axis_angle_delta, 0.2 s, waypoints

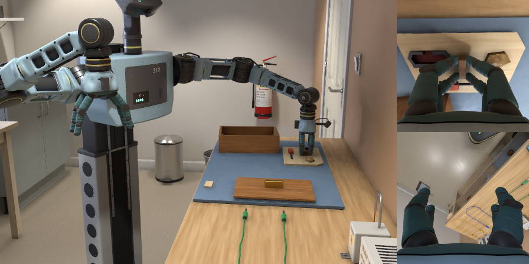R 364 -404 1134, 0 0 -100, 36 93 0, 112, tips 19 -66 131, 19 66 131, -19 66 131, -19 -66 131. L 464 526 860, 0 0 -100, 48 -88 0, 7, tips 18 10 130, 19 -13 131, -19 -12 131, -19 11 131. Base. Camera 1220 -1093 1393, -61 75 -25, 78 63 -1

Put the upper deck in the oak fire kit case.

right position: 0.0 0.0 0.0; rotation: 0.99 -0.12 -0.03 0.1
left position: 0.0 0.0 0.3; gripper: 0.0; thumb: 0.0 -2.4 -1.3; index: 0.0 3.6 -2.3; middle: 0.0 3.4 -2.3; ring: 0.0 -3.3 -2.2
base: 0.0 0.0 0.0
